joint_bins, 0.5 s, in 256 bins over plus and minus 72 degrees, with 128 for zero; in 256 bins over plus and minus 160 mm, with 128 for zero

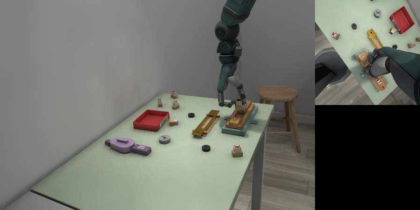R joints 28 27 124 35 -32, 354 -161 100, -67 -1 -75, 74 8 -66, 10, tips 17 48 122, 23 71 98, 5 75 104. Torso joints 652. Base. Camera 313 731 473, 33 -86 -39, -94 -32 -10

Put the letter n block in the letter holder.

137 135 120 132 129 0 128 128 128 128 128 128 128 128 128 128 128 128 128
